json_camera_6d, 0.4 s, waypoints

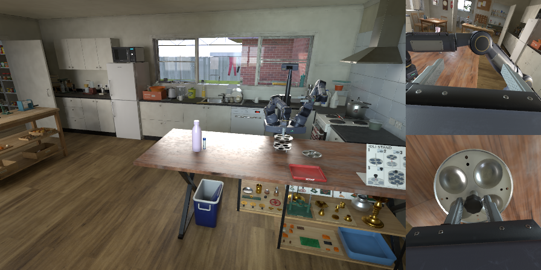R 784 -18 2146, 0 94 35, -54 29 -79, 39. L 999 -369 2276, -98 1 18, 16 -44 89, 110. Base. Camera 894, 0 -94 -34
{"right": {"position": [0.784, -0.018, 2.146], "rotation": [0.843, 0.184, -0.506, -0.538, 0.292, -0.790], "gripper": 0.039}, "left": {"position": [0.999, -0.369, 2.276], "rotation": [-0.087, -0.899, -0.428, 0.156, -0.437, 0.886], "gripper": 0.110}, "base": [0.000, 0.000, 0.000]}

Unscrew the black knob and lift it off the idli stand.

{"right": {"position": [0.784, -0.017, 2.146], "rotation": [0.475, 0.303, -0.826, -0.880, 0.167, -0.445], "gripper": 0.000}, "left": {"position": [0.999, -0.369, 2.276], "rotation": [-0.087, -0.899, -0.428, 0.156, -0.437, 0.886], "gripper": 0.110}, "base": [0.000, 0.000, 0.000]}
